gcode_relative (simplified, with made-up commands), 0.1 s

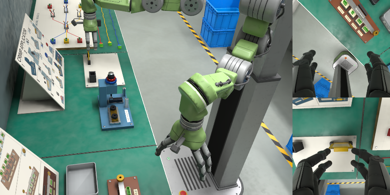R 548 -426 903, 0 0 -100, -5 -100 0, 52, tips 19 -34 147, 18 34 147, -18 34 147, -18 -34 147. L 386 460 998, 0 0 -100, 65 -76 0, 126, tips 18 74 147, 18 -74 147, -18 -74 147, -18 74 147. Base. Camera 682 970 1681, -24 -74 -62, -96 26 7

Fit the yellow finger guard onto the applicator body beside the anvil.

T1 G91 G1 X0.4 Y-0.1 Z-3.2 A0.0 B0.0 C0.0 S51.7
